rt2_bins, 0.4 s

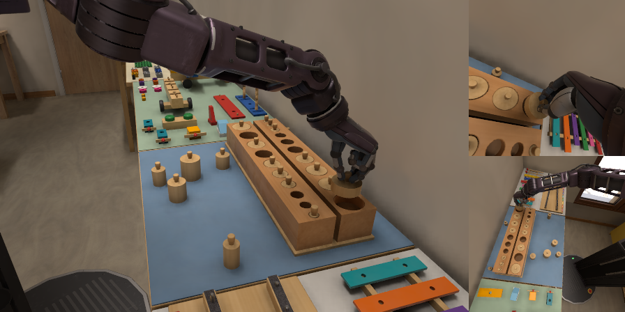R 393 -607 124, 0 1 -100, 67 -75 -1, 5, tips 13 29 105, 20 47 105, 5 46 106, -8 36 47, -18 35 43. Base. Camera -116 -827 423, 64 62 -45, 70 -72 -1

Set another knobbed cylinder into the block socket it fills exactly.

0 132 123 121 128 128 124 255 128 126 129 128 129 128 128 128 128 128 128 128 128 128 128 128 128 128
